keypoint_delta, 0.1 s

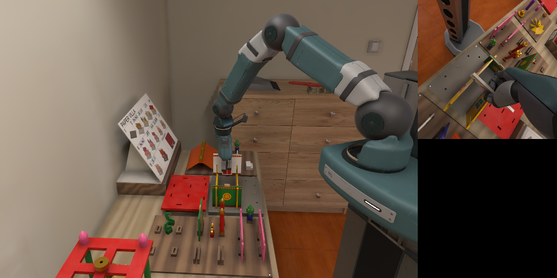R 66 589 1082, 2 80 60, -3 60 -80, 0, tips 18 58 116, 23 65 93, 5 68 98. Base. Camera 745, 0 42 91, 100 1 0

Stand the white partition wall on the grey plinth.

R500512500t501510494i500498501m500498501 B500500500
